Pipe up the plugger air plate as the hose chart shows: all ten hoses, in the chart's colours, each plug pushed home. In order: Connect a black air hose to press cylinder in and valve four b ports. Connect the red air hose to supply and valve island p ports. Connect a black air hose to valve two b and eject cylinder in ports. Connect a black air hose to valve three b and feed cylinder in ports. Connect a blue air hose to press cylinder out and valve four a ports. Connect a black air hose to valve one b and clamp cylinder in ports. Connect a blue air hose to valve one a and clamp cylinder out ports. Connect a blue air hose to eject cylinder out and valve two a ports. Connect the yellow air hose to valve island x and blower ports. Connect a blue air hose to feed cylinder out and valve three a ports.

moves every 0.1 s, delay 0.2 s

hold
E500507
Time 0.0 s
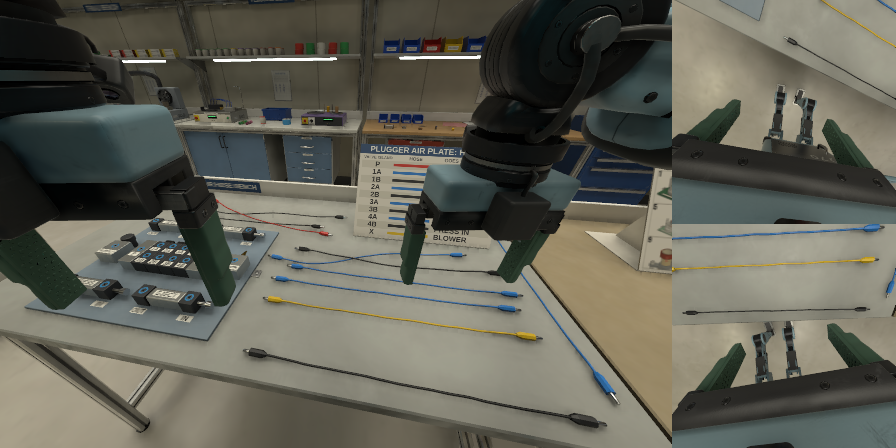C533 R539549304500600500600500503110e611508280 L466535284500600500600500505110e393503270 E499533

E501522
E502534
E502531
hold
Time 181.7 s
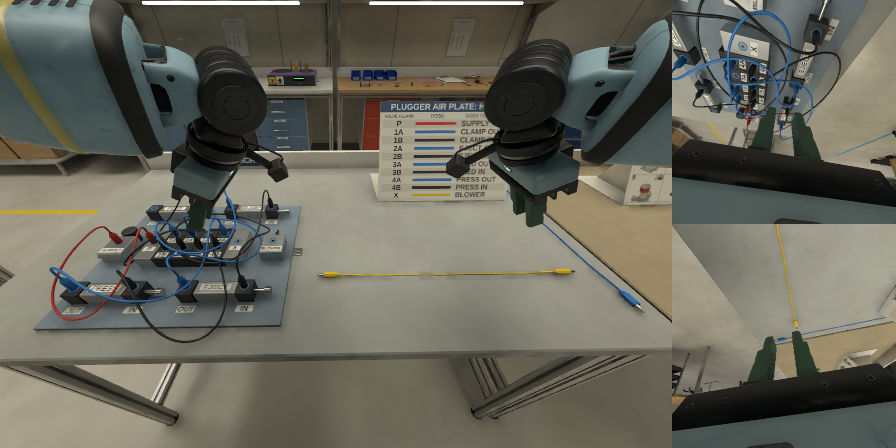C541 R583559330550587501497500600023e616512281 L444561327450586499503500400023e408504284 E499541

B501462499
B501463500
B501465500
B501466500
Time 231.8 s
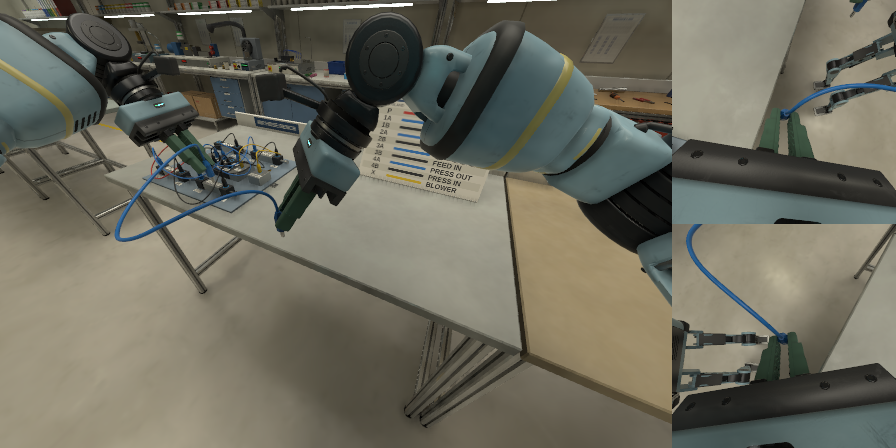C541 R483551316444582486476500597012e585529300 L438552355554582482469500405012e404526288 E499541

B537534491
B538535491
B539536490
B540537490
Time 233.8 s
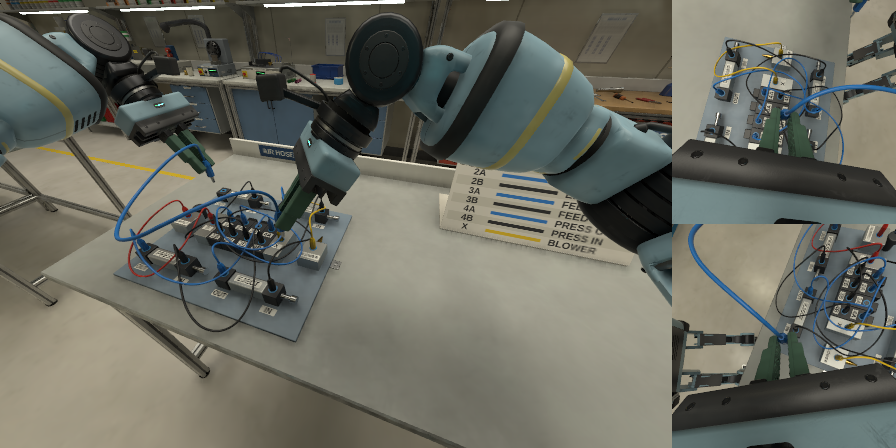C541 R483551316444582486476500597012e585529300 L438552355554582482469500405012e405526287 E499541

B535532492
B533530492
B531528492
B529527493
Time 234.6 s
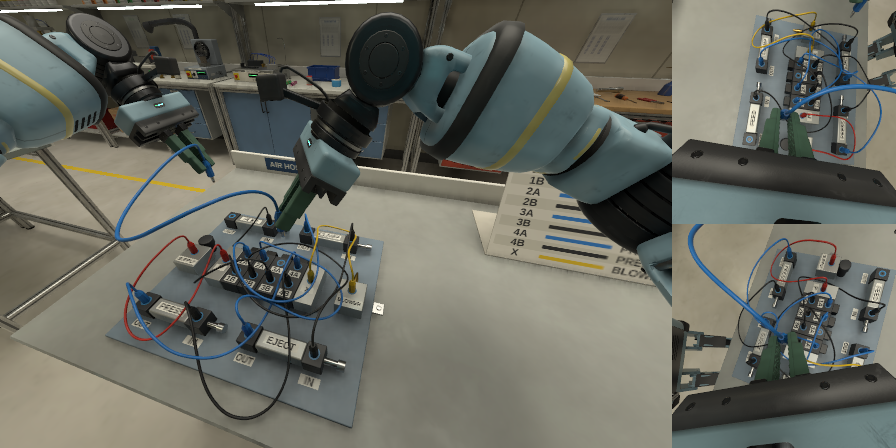C541 R483551316444582486476500597012e585529301 L438552355554582482469500405012e404526288 E499541

B519517495
B516515496
B514513497
B512511497
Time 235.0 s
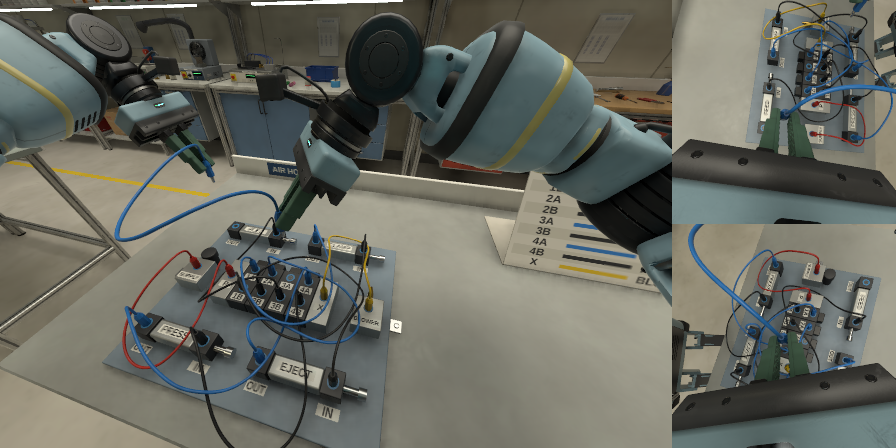C541 R483551316444582486476500597012e584529301 L438552355554582482469500405012e404526289 E499541

B509509498
B506507498
B504504499
hold
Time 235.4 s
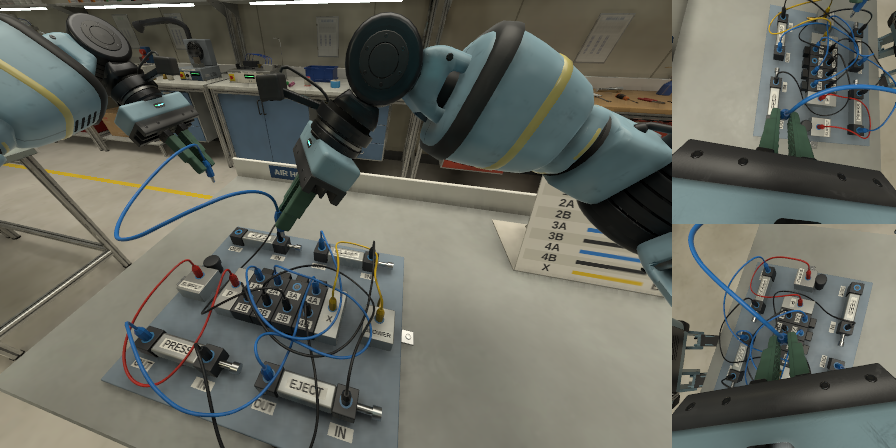C541 R483552316444582486476500597012e584529301 L438552355554582482469500405012e403526289 E499541

hold
hold
hold
hold
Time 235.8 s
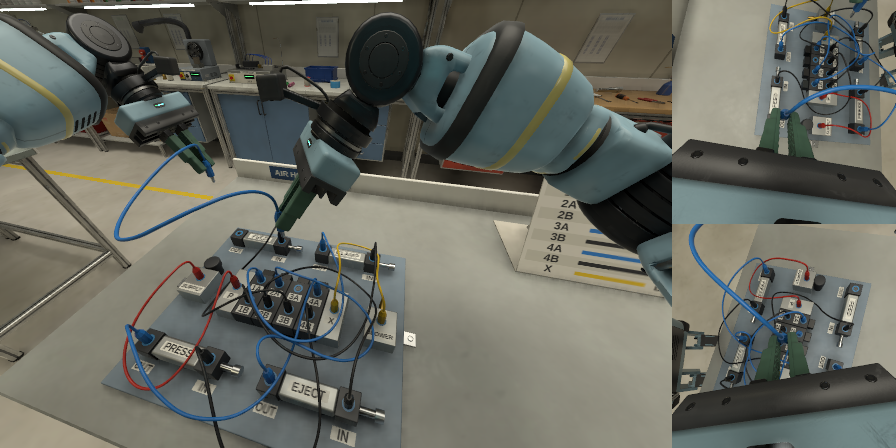C541 R483551316444582486476500597012e583529302 L438552355554582482469500405012e403526290 E499541

hold
hold
R501507501 L501507500
R501517502 L502517501
R502530503 L503530503
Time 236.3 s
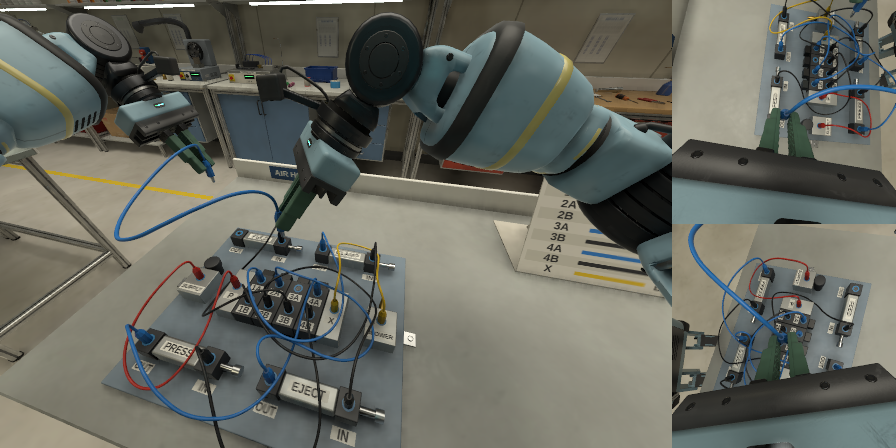C541 R483551316444582486476500597012e584529302 L438552355554582482469500405012e403526290 E499541

R503539504 L503539504
R504543504e508521500 L503542504
R503542503e506519499 L503541503e495518501
R502537501 L502537501e495515498
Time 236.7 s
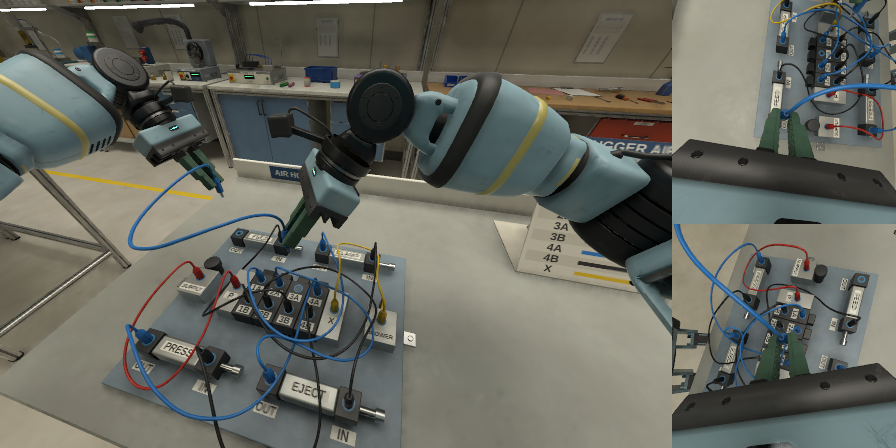C541 R484563317444582486476500597012e586537302 L439564356554582482469500405012e401532290 E499541

R501531501 L501530501e497513499
R500522500 L500522501e499510500
R500514499 L500514500
R500506500 L500507500
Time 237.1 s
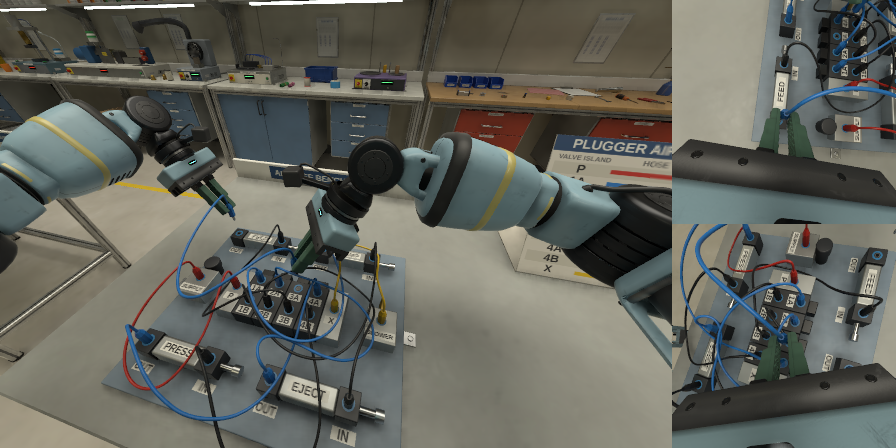C541 R485580318444582486476500597012e588545302 L440580356554582482469500405012e399539290 E499541

R500503500
hold
hold
R499503500 L499503500
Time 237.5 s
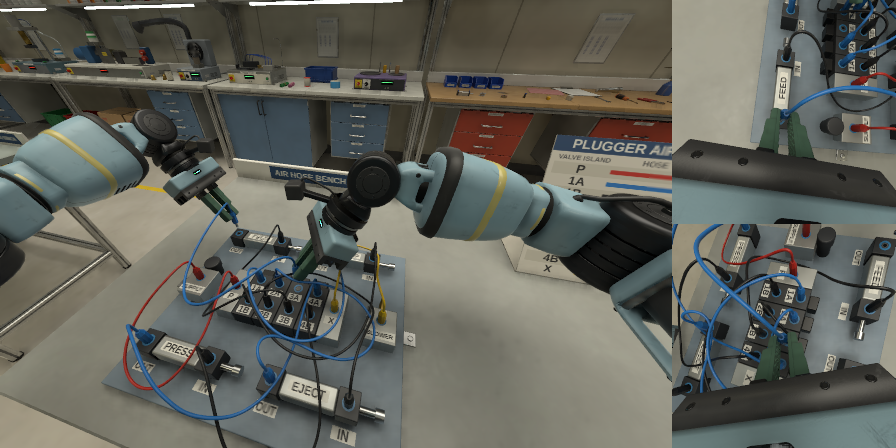C541 R485584318444582486476500597012e588547302 L440584357554582482469500405012e399541290 E499541

R499506501 L499506500
R499510501 L498510500
R499512500 L498512500
R499512500 L499513500
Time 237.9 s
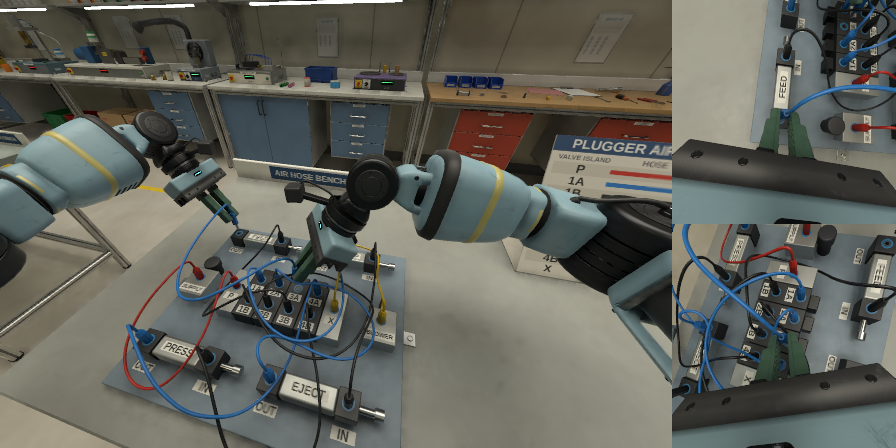C541 R484585318444582486476500597012e588548302 L439585357554582482469500405012e399542290 E499541

R500511500 L500511500
R500508501 L500508500
R500505501 L499506500
R500505501
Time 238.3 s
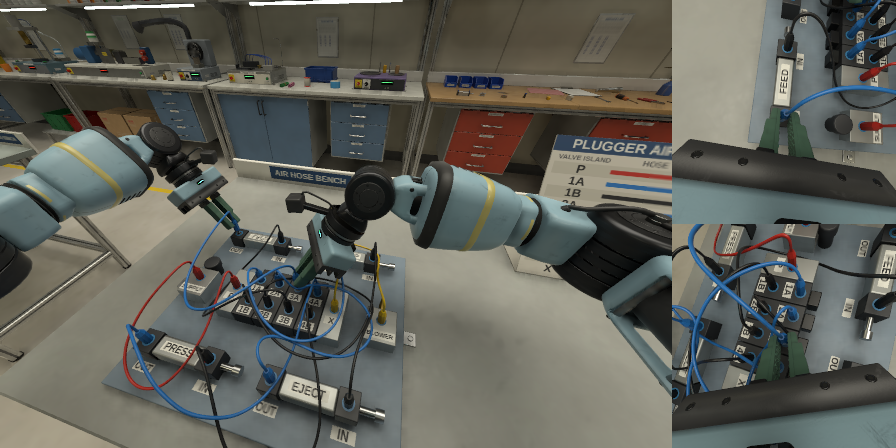C541 R484590318444582486476500597012e588550302 L439590356554582482469500405012e399545290 E499541

hold
hold
R500506500 L500506500
R500509501 L500509500
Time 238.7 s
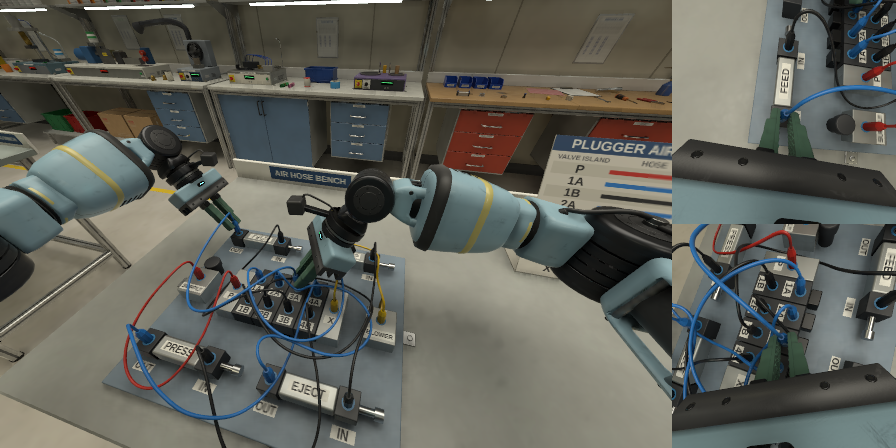C541 R484591319444581486476500597012e588551302 L439591357555582483469501405012e399545290 E499541

R500513501 L499512500
R500514501 L499514500
R500516501 L499516500499500501500
R500517501 L500517500
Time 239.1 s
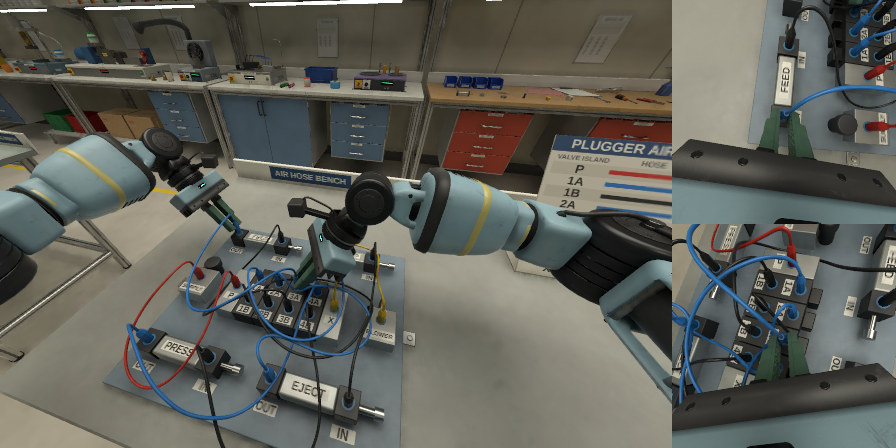C541 R484592319443581486476500597012e588552302 L439592357555582483469501405012e399546290 E499541

L500517500
R500513501
L499513499
R500513501500500498500
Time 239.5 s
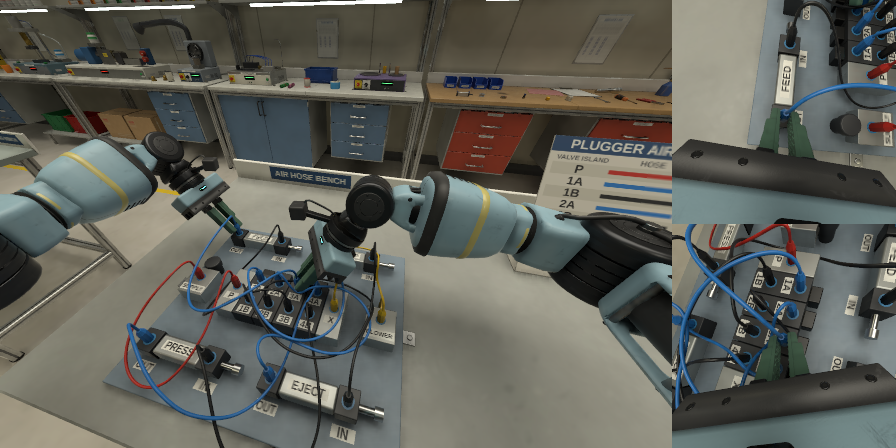C541 R484593319443581486476500597012e588553302 L439594357556581483469501405012e399547291 E499541

hold
R500511501 L499511499
R500508501 L499507499
R500504501 L499503499
R500500501 L499500499
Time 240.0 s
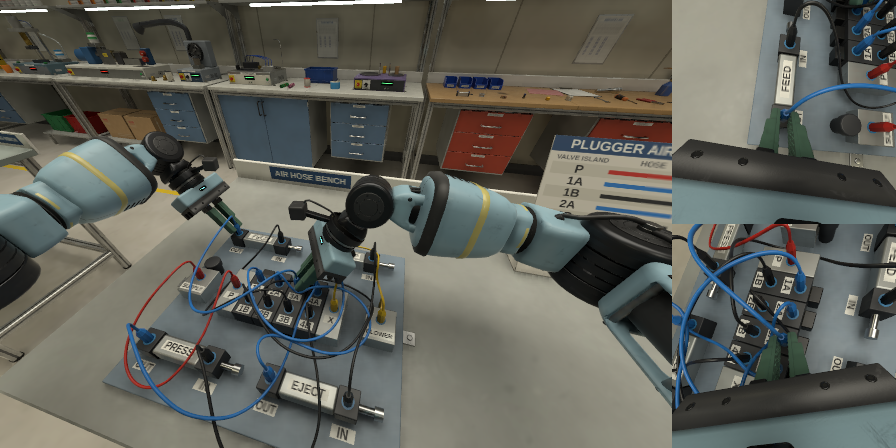C541 R484593319443581486476500597012e588553302 L439594357556581483469502405012e399547290 E499541

R500499500 L499498499
hold
hold
R500499500500500500511 L499498499500500500511
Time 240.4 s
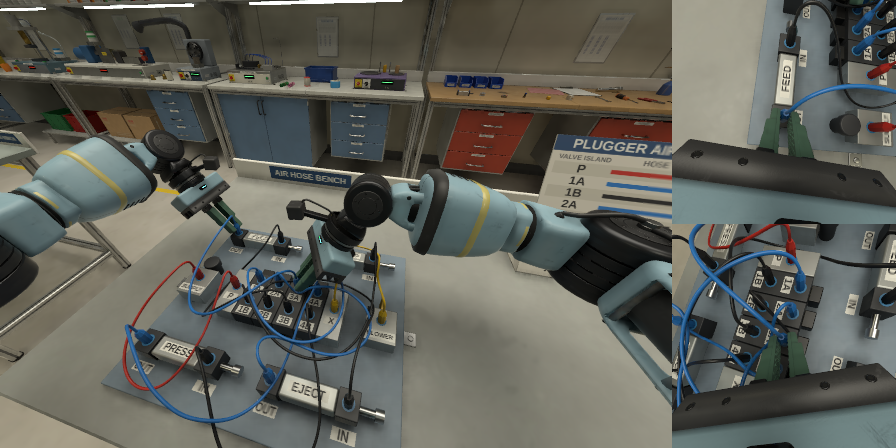C541 R484593318444582486476500597012e588552302 L439594356555582482469500405012e399547289 E499541

hold
R500500500
Re501497500
L500501500
R501502499 L500502500
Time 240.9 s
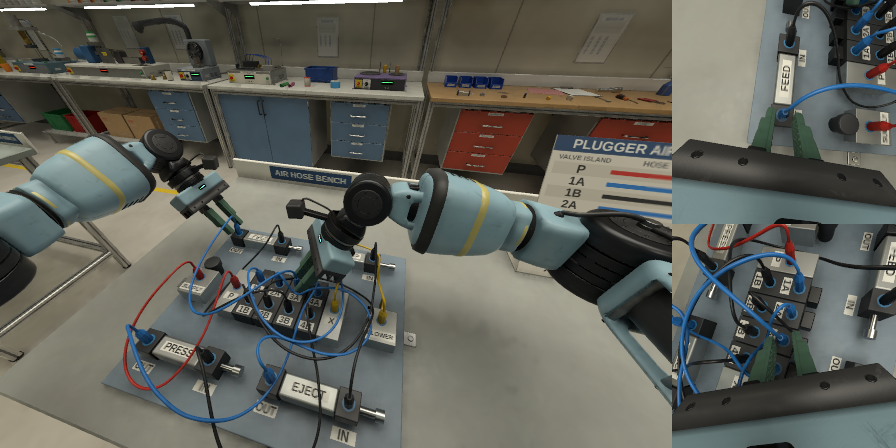C541 R484593319444582486476500597023e587552302 L439593356555582483469501405023e399546289 E499541

R501503499
L500502500
R502501499 L499499500
R504497500 L496495501
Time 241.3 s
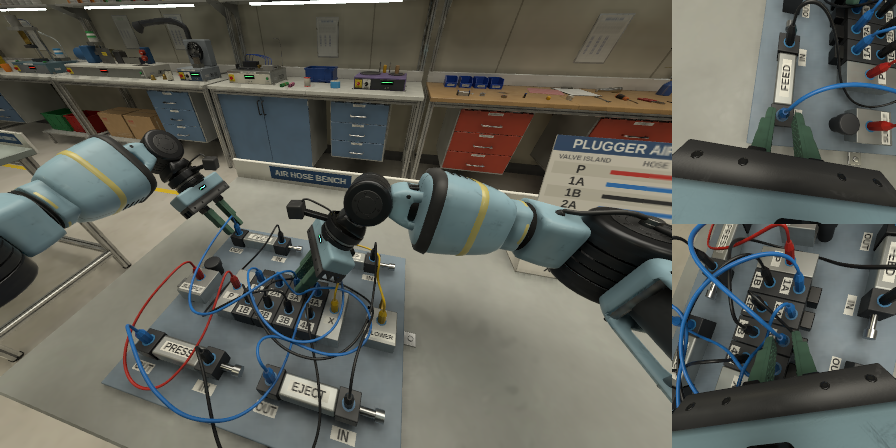C541 R484593319444582486476500597023e588551302 L439594356555582482469500405023e399547290 E499541

R509489501 L492487503
R514480501 L488480504e504486502
R516471501 L487472503
R515465501 L488466502
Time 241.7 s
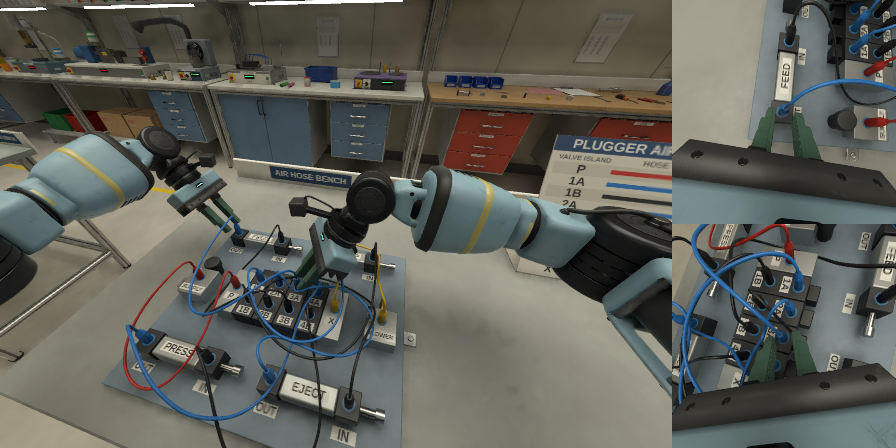C541 R486591319444582486476500597023e589551301 L437591357555582482469500405023e399546290 E499541

R511460500500500500500e507478498 L490461500
R508456498e505475498 L492457498
R508454496e503477498 L492455495
R510456494e506478496 L489457493
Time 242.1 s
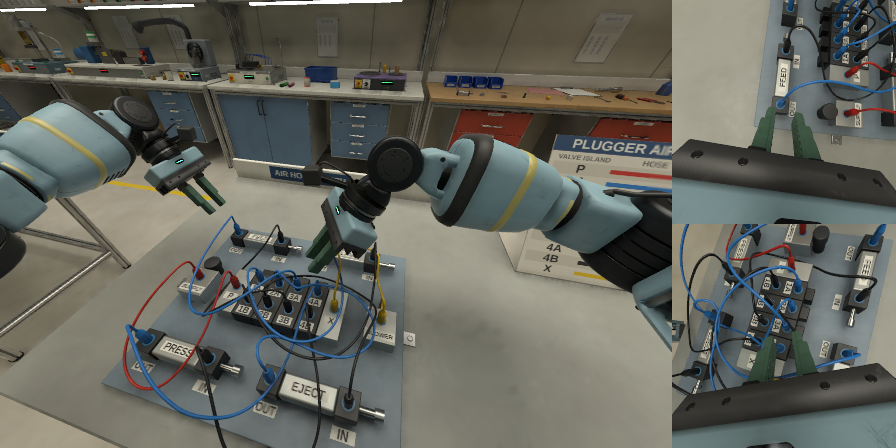C541 R492576320444582486476500597023e593543300 L432577358555582482469500405023e401538291 E499541

R516461491 L483461490
R523466487 L477467486
R528472485 L472473482
R530477484 L470478480
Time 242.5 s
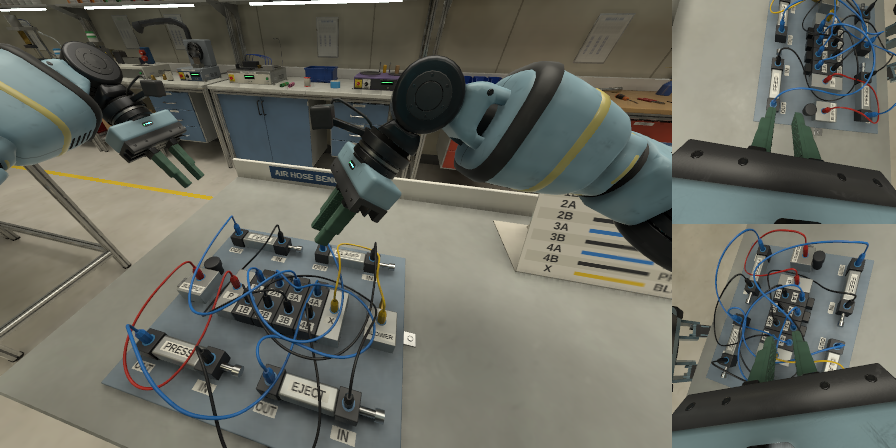C541 R497557317444582486476500597023e597534299 L427558355555582483469500405023e401529289 E499541

R527483486 L474483483500501500500
R519489490 L481489488e490490490
R511494495 L489494494
R504498498
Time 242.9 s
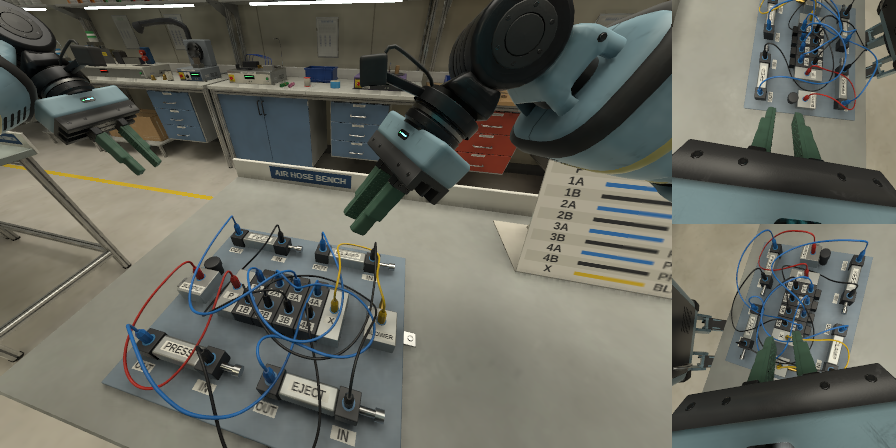C541 R509546311444582487477500597023e607530294 L415548347555582483469500405023e393525284 E499541

L499500500
L500500500
R500500500
hold
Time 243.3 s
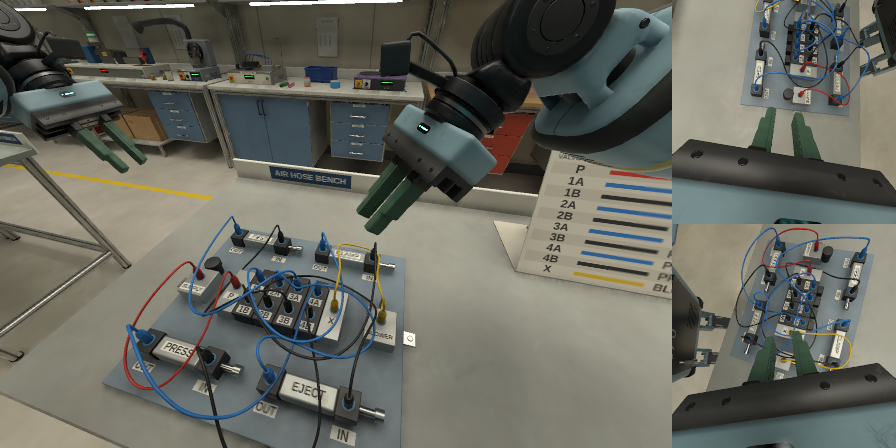C541 R512545309444582486476500597023e609530292 L412546346555582482469500405023e392523282 E499541

hold
hold
hold
hold
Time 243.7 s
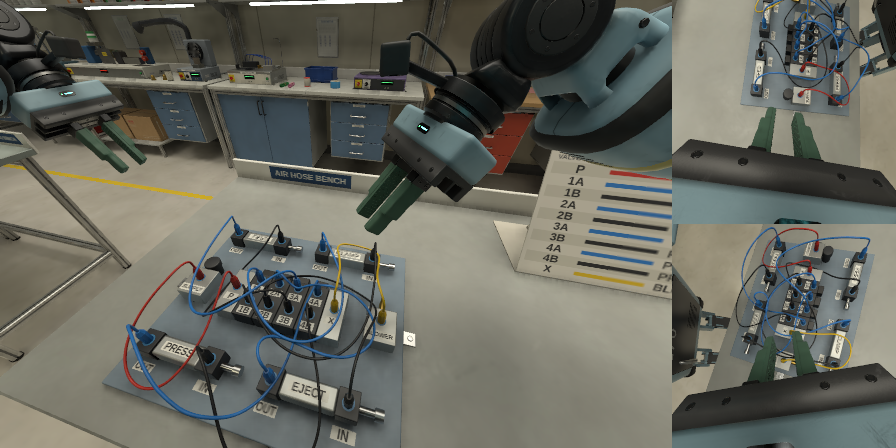C541 R512545309444582486476500597023e609530292 L412546345555582482469500405023e392523282 E499541

hold
hold
hold
hold
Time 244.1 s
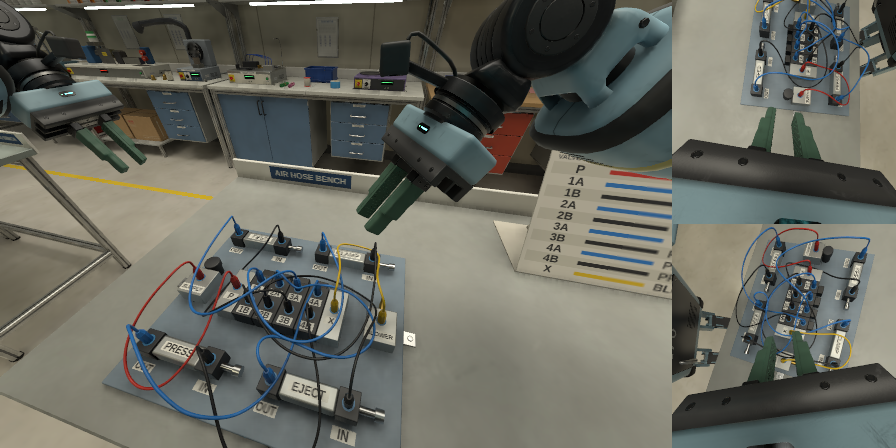C541 R512545309444582486476500597023e609530292 L412546345555582482469500405023e392523282 E499541

done
